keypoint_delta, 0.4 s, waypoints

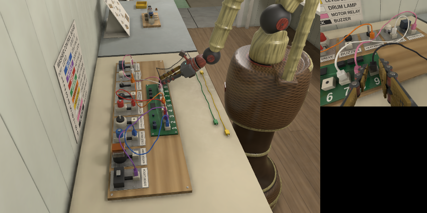R 9 740 1158, -80 58 15, 19 0 98, 27. Base. Camera 807, -1 62 79, 100 1 0

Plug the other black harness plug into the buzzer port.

R538470493498496516510504512 B500500500
